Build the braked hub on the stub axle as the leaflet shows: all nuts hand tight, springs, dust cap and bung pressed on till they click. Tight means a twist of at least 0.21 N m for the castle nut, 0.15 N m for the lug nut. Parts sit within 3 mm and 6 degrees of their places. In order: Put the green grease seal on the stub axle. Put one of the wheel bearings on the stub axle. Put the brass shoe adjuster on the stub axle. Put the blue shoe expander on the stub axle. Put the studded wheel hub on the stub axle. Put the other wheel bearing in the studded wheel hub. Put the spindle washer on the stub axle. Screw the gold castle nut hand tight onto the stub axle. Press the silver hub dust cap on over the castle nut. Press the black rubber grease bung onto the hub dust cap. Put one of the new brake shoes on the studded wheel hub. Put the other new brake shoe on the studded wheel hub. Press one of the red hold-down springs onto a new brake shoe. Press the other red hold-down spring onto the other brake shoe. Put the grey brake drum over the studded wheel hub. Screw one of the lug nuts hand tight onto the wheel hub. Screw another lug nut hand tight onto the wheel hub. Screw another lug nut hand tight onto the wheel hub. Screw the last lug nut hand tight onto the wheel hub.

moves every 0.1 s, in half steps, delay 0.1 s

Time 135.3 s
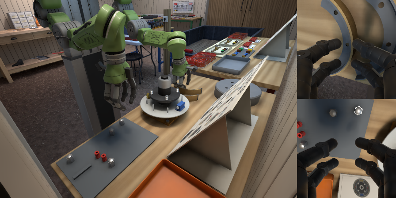C532 R471576366500600500547499588026t518479646i518521647m482522646r482478646e418526421 L542600446522594526439534428017t519516646i518484647m482484646r482516647e482534491

R425532426498454500500
R423532428498454502500
R425532430498456502500
R432528435498458502500
R447522448498466500500
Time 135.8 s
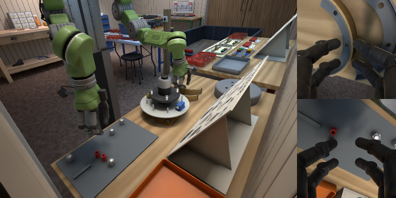C532 R452585346500600501508499600026t518479646i518521647m482522646r482478646e416527414 L542600446522594526439534428018t519517646i518483647m482483647r482517647e482534491

R462514462498476500500
R480508482498488502500
hold
hold
hold
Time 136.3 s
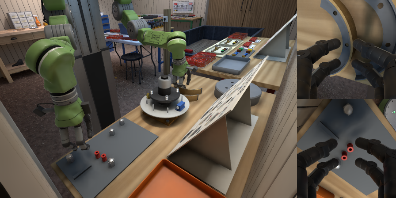C532 R443589337500600500489500599026t518479646i518521647m482522646r482478646e415527409 L542600445522594526439534428018t519517646i518483647m482483647r482517647e482534491

hold
hold
R502498502
hold
hold
